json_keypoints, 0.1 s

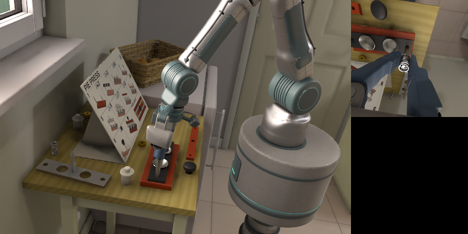R 426 231 128, 13 -2 -99, 17 99 0, 21. Base. Camera 348 1070 710, 5 -88 -47, -99 -11 11
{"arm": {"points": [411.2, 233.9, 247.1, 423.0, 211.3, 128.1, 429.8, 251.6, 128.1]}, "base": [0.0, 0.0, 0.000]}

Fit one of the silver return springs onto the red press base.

{"arm": {"points": [410.7, 233.8, 215.7, 423.2, 214.1, 96.7, 429.0, 248.9, 96.8]}, "base": [0.1, 0.0, 0.000]}
